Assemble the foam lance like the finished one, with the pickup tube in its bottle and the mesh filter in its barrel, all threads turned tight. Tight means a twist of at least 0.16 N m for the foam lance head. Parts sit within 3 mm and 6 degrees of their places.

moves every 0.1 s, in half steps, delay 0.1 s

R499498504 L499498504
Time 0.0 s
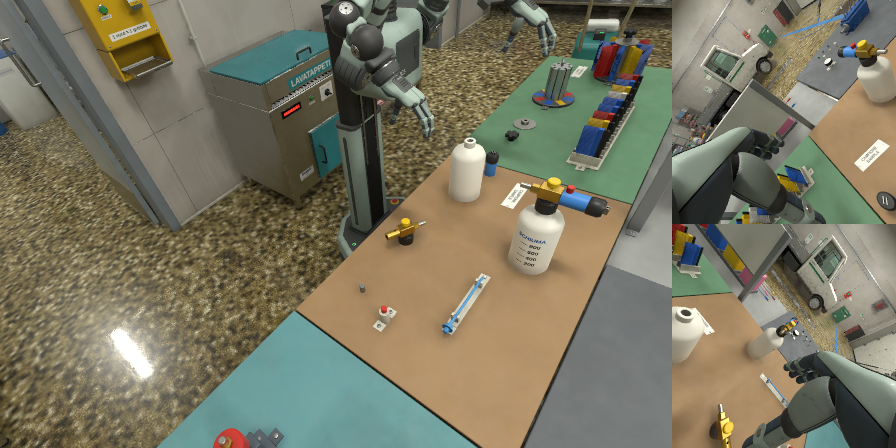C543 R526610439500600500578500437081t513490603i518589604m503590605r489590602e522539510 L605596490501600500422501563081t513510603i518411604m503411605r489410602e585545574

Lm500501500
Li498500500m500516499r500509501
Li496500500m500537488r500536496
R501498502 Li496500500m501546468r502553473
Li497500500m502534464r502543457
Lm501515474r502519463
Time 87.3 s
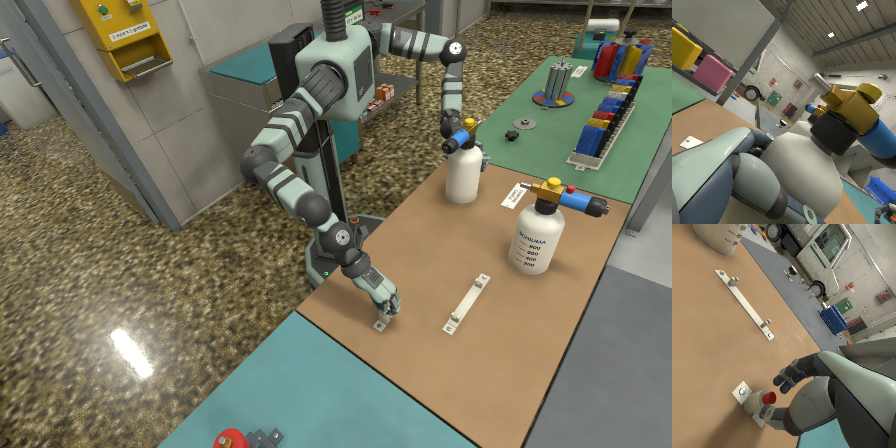C543 R499679364500600500577500436019t513523604i520555605m505555605r492534556e435616428 L570659469451500413413501549081t512514602i517412604m503414606r489414602e581623575

Rt500504500i500496500m500496500
Ri500496500m500496500 Lt501475505
Rt500503500i500495500m500496500
Rt500504500i500495500m500495500
Ri500495500m500495500
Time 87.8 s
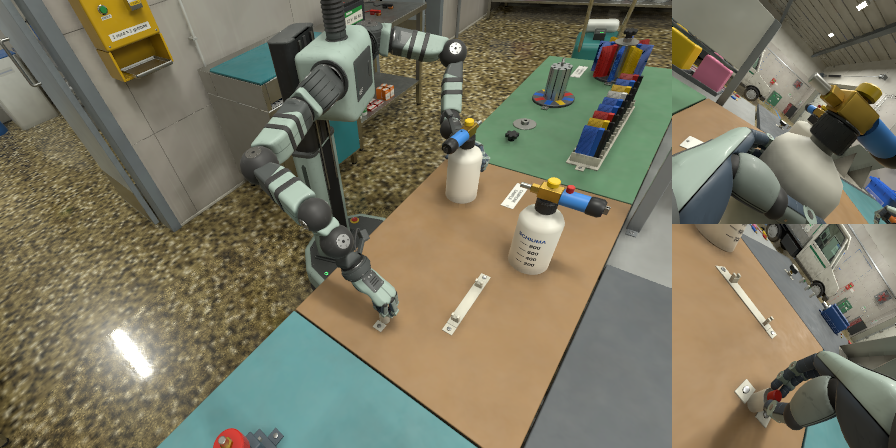C543 R499680364500600500577500436010t513527604i520550605m505550605r492534556e435616428 L570659469451500413413501549081t513514602i517412604m503414606r489415602e581623575

Rt500501500i500499500m500499500
Rt500505498i499498499m500499499r500500499
R499492502t501510497i499496498m500497498r500500497
R499468502t501511496i499495498m499495497
R502440506t501508498i499496499m499496498r500500498
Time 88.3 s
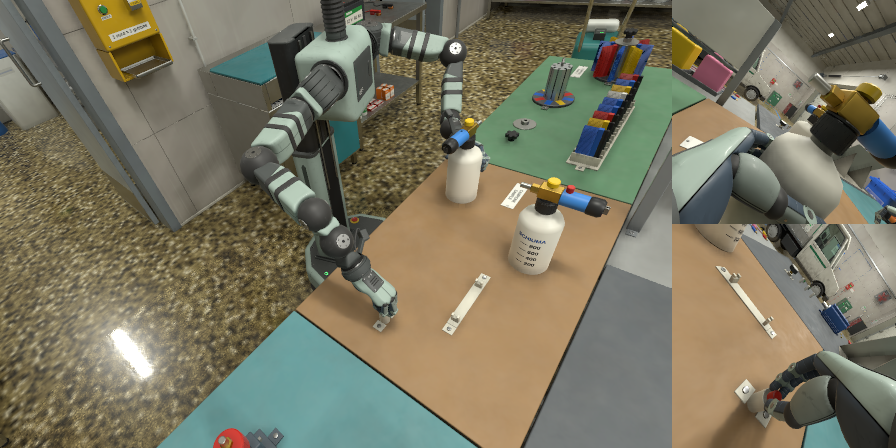C543 R499679364500600500577500436007t513529604i520548605m506549605r492534554e435616428 L570659469451500413413501549081t513514602i517412605m503414606r489415602e581623575

R521432515498494494500t500507498r500500498
R540438527499486488500r500500498
R558444541500480484500r500500498
R570446554501476481500r500500498
R572446564502476485500
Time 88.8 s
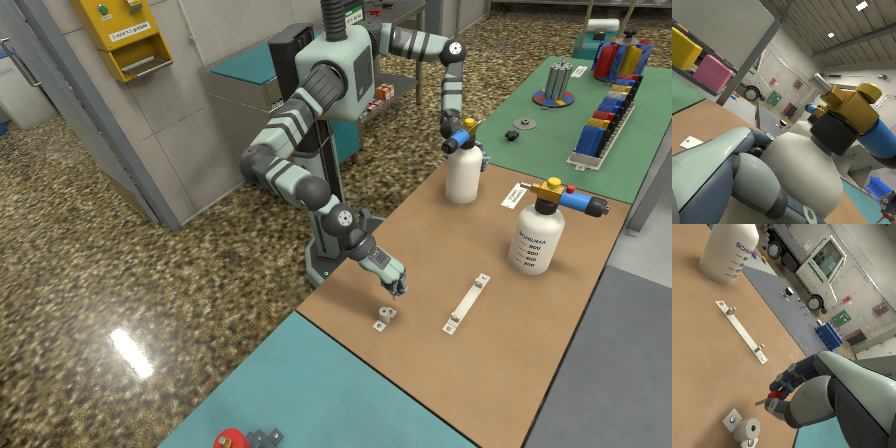C543 R509663370509600500583492445007t513529604i520548606m505549605r492534551e435616428 L570659469451500413413501549081t513514602i517412605m503414606r489415602e581623575

R567442567503476489500r500501498
R562440573502478493500
R559438576503480497500 Lt501476505r501507501
R554438579502484501500
R552438580501486504500t500509497i499495498m500495498r500501499
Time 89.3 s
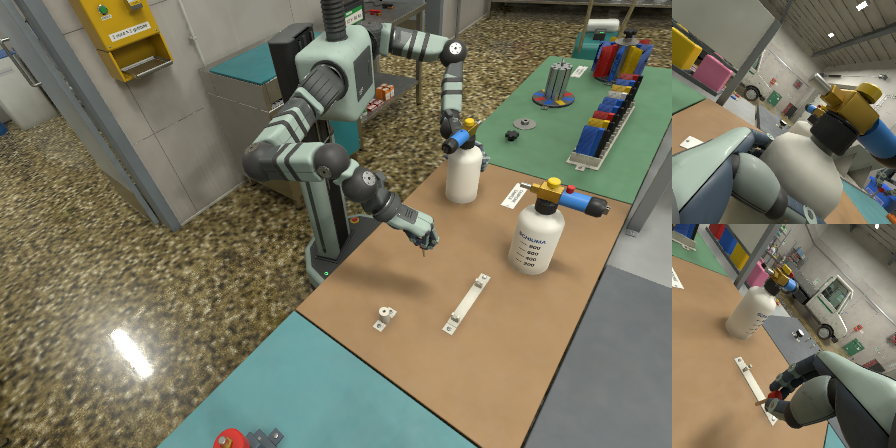C543 R527648389516599505592488462007t513529604i520548606m505549605r492535548e440611425 L570659469451500413413501549081t513514602i517412605m503414606r489415602e581623575

R548440583500488506500t500507498i499496498
R546438583500490506500t501509497i499495498
R543438586498492507500t501510497r500501499
R541442588498494509500m500494498
R540442591498494509500
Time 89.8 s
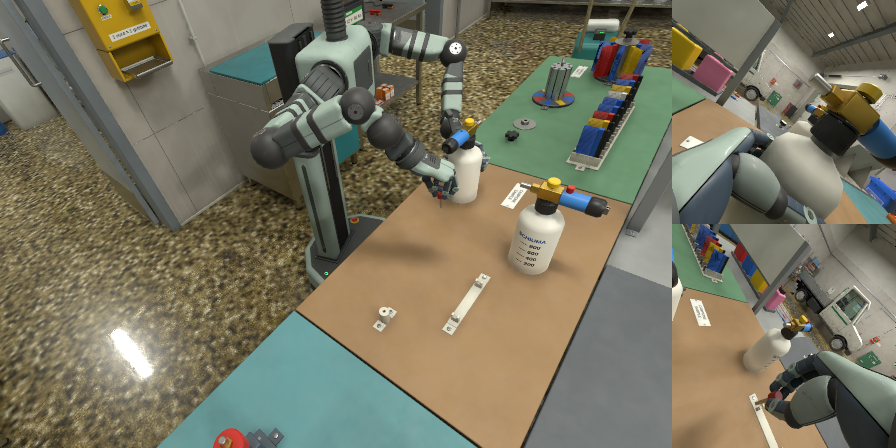C543 R539632410509599505595493471006t513529604i520547605m505549605r492536547e450598422 L570659469451500413413501549081t513514602i517412605m503414606r490415602e581623574

R539444593498496507500
R537446594496498507500e552420509
R535448596496498507500e553410519
R536450598497498505500e553410528
R536458600499500504500e556418533
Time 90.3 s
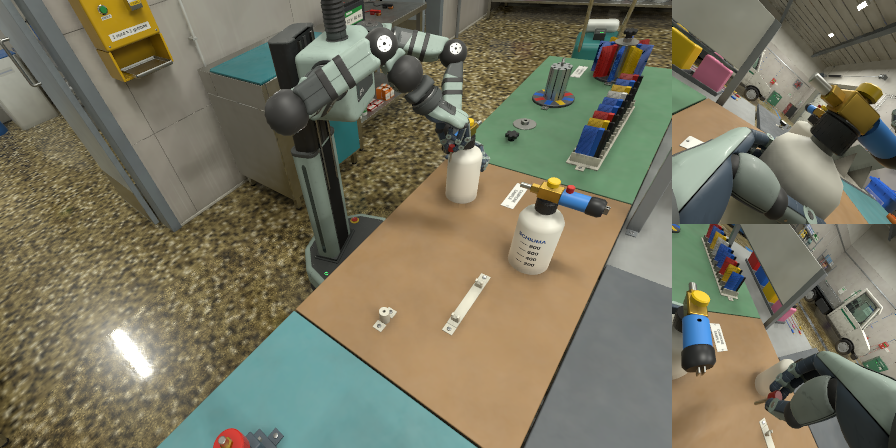C543 R549618435502600502597499474006t513529604i520547605m505549605r492537547e464576425 L570659469451500413413501549081t513514602i517412605m503414606r490415602e581623574

R536468598499500504500
R538478598499500502500
R540502583
R537522565500500500500
R528526542
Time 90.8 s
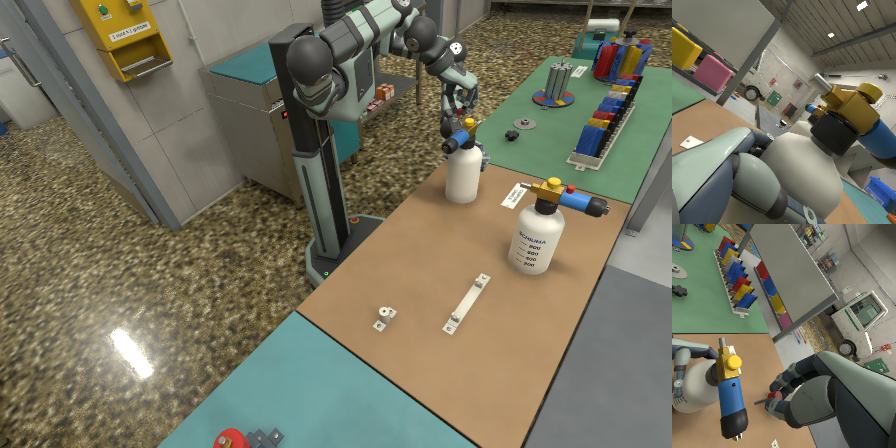C543 R560613458499600501596501474006t513529604i520547605m505549605r492537547e480562435 L570659469451500413413501549081t513514602i517412605m503414606r490415602e581623574

R517518527
R507508513
R502502506
Li500515503r499507501
hold
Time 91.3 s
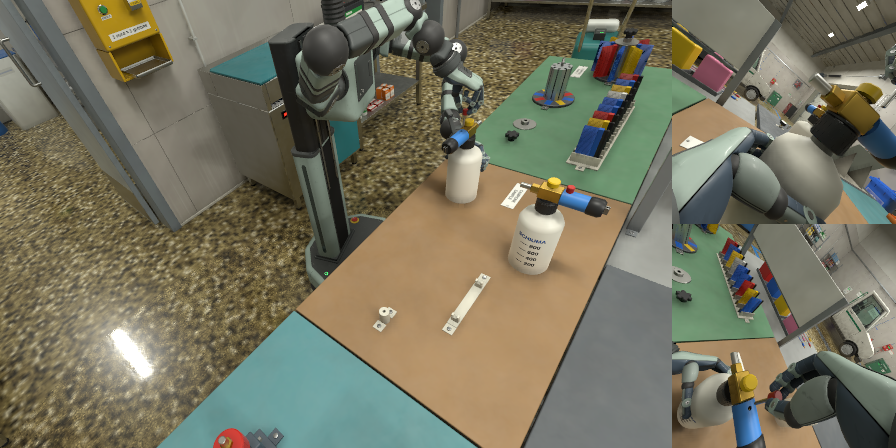C543 R563617463499600501596501474006t513529604i520547605m505549605r492537547e484561436 L570659469451500413413501549081t513514602i517413605m503414606r489415602e581623574

hold
hold
hold
R496498501
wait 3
R493506506495500497500
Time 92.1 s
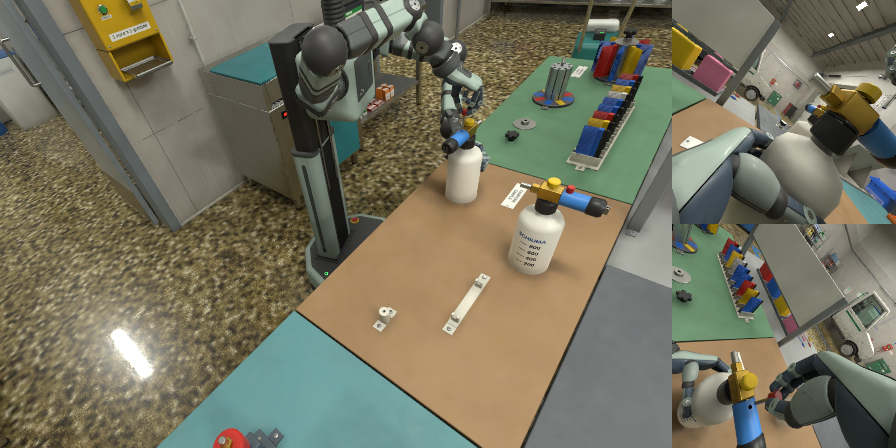C543 R563617462499600501596501474006t513529604i520547605m505549605r492537547e483561436 L570659469451500413413501549081t513514602i517414605m503414606r489415602e581623574

R488512509492500494500
R491510506494500493500 Li500512503
R498506501
R501506498
R502506499
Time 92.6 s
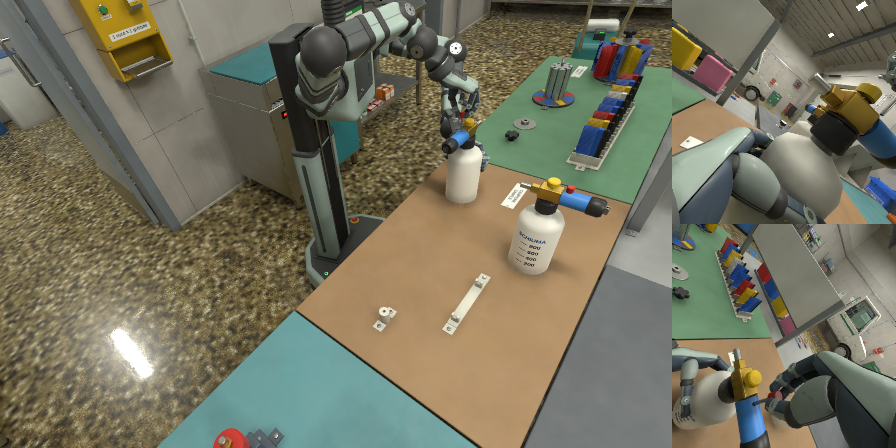C543 R562619463503600497596497474006t513529604i520547605m505549605r492537547e483562435 L570659469451500413413501549081t513514602i518412605m503414606r489415602e581623574

R501506502
R499506502
R497508503
R497510503
R499518502
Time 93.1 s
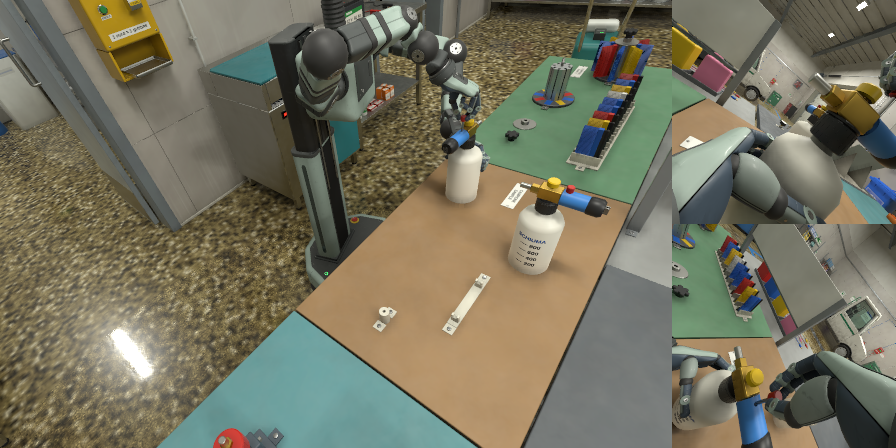C543 R562622462503600497596497474006t513529604i520547605m505549605r492537547e483563435 L570659469451500413413501549081t513514602i518412605m503414606r489415602e581623574

R499524502
R499528502e514516492
R499528502
R499518502
Rt500510497m500493496
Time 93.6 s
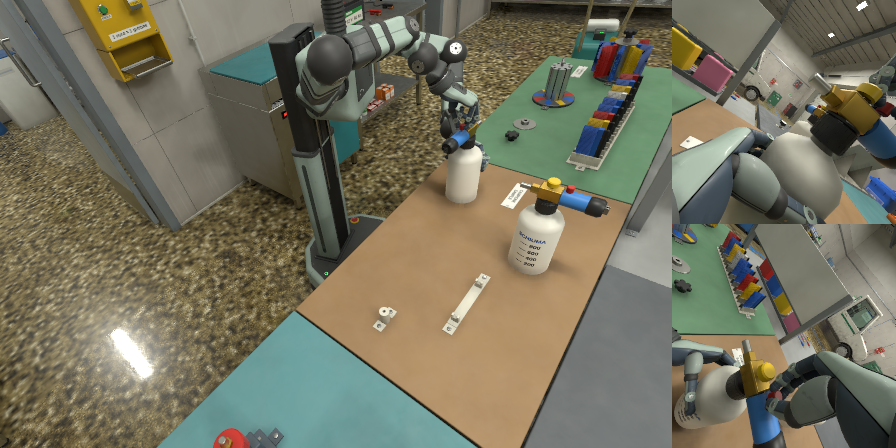C543 R562629462502600497596497474006t513529604i520547605m505549605r492537547e485566433 L570659469451500413413501549081t513514602i518412605m503415606r489415602e581623574

hold
hold
R499498502500502500500t500508498i499497499m500495498 L499498502499500498500t501482505i499511503m500506501r500505501
Rt500503499i500499499m500498499 Lt500494502i500504501m500502500r500502500
Rt500500499i500501500m500501500 Lt500499500i501500500m500499500r500499500
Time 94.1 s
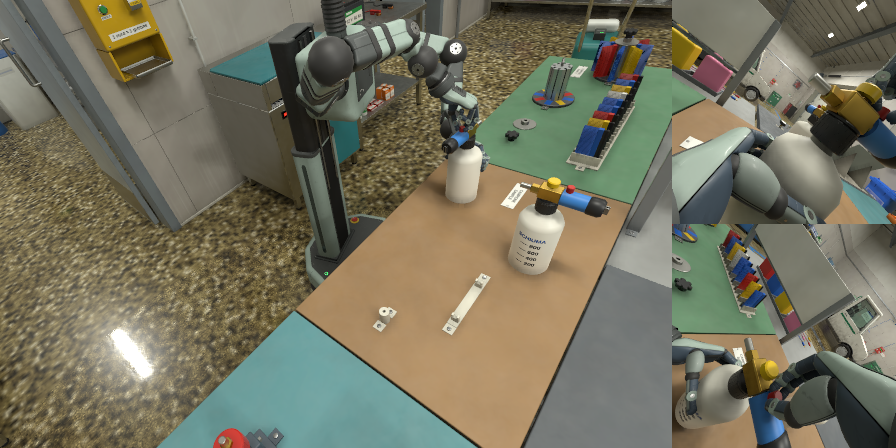C543 R562629462502600497596497473007t513528604i520547605m505548605r492537547e486565433 L570659469451500413413502549081t513516601i517412604m503414606r489415602e581624574

R499498502500498500500t500499500 L499498502502500501500t500499500
Ri500501500m500501500 Lt500499500i501500500m500499500r500498500
Rt500499500i500501500m500501500 L499498502501500502500t500501500i500499500m500498500
Rt500497500i500503500m500503500 Lt500503498i500497498m500496499r500497500
R499494502t500493500i500508500m500507500r500499502 L502498508t499505496i500492495m500491496r500491497
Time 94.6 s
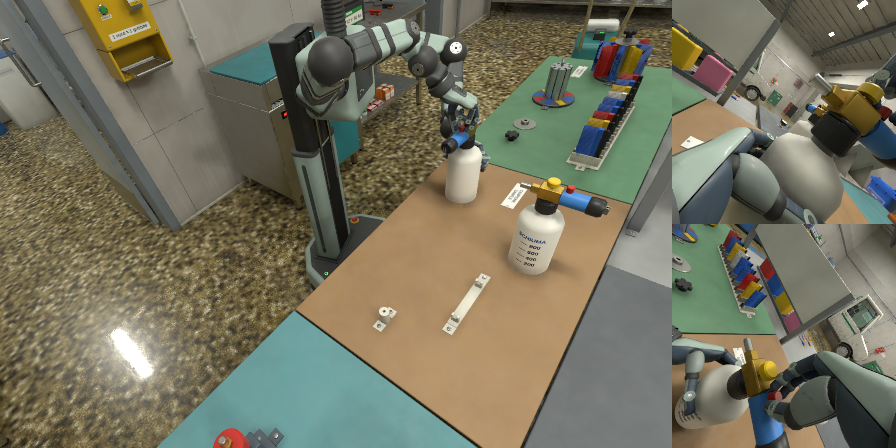C543 R562629462502600497596497474011t512526604i520549605m505551605r492537547e485566433 L570659469451500413413500549081t513518600i518410604m503412606r489413602e581623574

R497464505t500494500i500508500r500498505 L516498531t504506494i500490493m500489494r501488494
R497430505t501500500i500503500m500501500r500498505 L532498558t500505495i500493495
R498414507498500501500t500499500i500503500m500502500r500499505 L538498575t497500499i500497498
R498412507t500496500i500505500m500505500r500499504 L535500572t498497502
R497412505t500491500i500509500m500509500 L522498544t500497503
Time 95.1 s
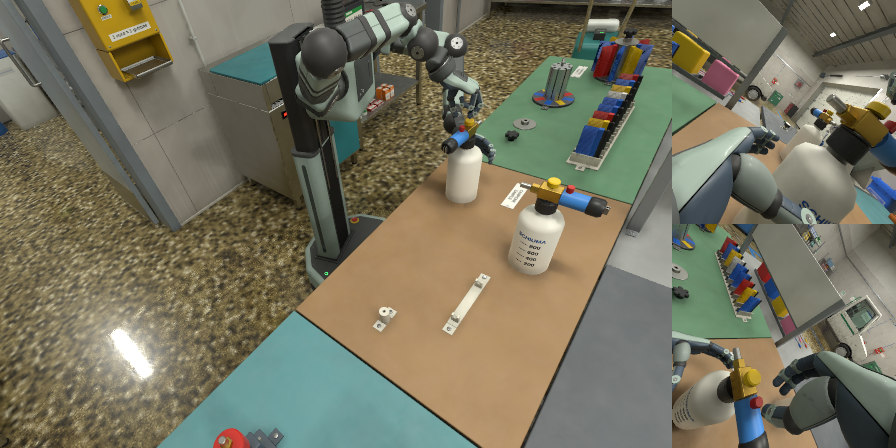C543 R562615463502600497596497474023t513522604i520557605m505557605r492534553e481559437 L577659481451500413413500549081t512523596i518401598m503401600r490401597e583620585

R497418503t500489500i500511500m500511500 L508500514t502498502
R496448501t500489500i500511500m500511500r500500501 Lt500499501
Rt500491500i500509500m500509500
Ri500505500 L498498501
hold
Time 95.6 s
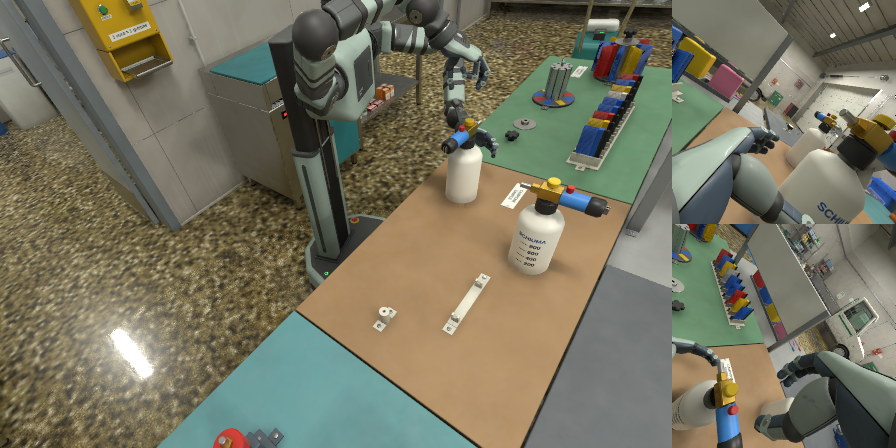C543 R562601463502600497596497474054t512506604i520573605m505573605r492534555e480555440 L579659484451500413413500549081t512521598i518401598m503401600r490400596e584620587

hold
hold
hold
hold
hold
